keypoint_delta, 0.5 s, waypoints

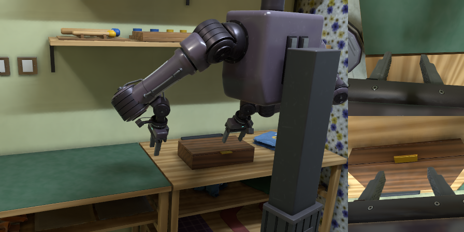R 288 502 1439, -17 88 45, -94 0 -35, 74. L -65 519 1326, -13 96 26, -37 -29 88, 50. Base. Camera 662, 1 27 96, 100 -4 0

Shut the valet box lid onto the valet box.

done
